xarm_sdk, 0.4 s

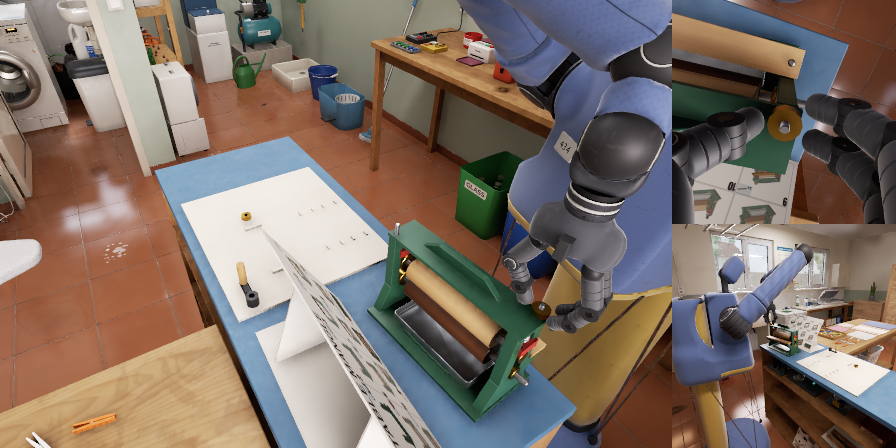R 422 260 1110, 0 -1 -100, -48 88 -1, 30, tips 0 -27 176, 15 25 178, -15 26 178. Base. Camera 831 580 1595, -21 -75 -62, -96 27 0
arm.set_servo_cartesian([421.8, 260.3, 1110.2, -179.3, -0.3, -151.4])
arm.set_gripper_position(167)
arm.move_thumb(0.0, -26.9, 176.3)
arm.move_index(15.2, 25.2, 177.8)
arm.move_middle(-15.2, 25.8, 177.7)
base.move(0.0, 0.0, 0.0)

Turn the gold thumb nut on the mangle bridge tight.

arm.set_servo_cartesian([423.3, 261.7, 1109.8, -179.6, -0.5, -105.1])
arm.set_gripper_position(171)
arm.move_thumb(0.0, -27.1, 176.0)
arm.move_index(15.2, 25.4, 177.6)
arm.move_middle(-15.2, 26.5, 177.8)
base.move(0.0, 0.1, 0.0)
